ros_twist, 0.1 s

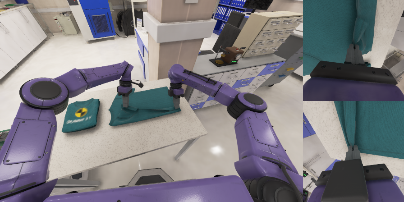R 501 -200 28, -45 -8 -89, 87 16 -46, 4. L 523 117 50, -44 13 -89, -86 23 46, 4. Base. Head -5 50. Camera 127 -7 543, 64 -6 -77, -9 -100 0

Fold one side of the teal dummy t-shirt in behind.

right_twist: {linear: {x: -0.002, y: -0.002, z: -0.011}, angular: {x: -0.03, y: 0.04, z: 0.00}}
right_gripper: {position: 0.000}
left_twist: {linear: {x: 0.000, y: -0.001, z: -0.052}, angular: {x: 0.02, y: 0.03, z: -0.21}}
left_gripper: {position: 0.000}
cmd_vel: {linear: {x: 0.000, y: 0.000}, angular: {z: 0.00}}
head: {pan: 0.00, tilt: 0.00}
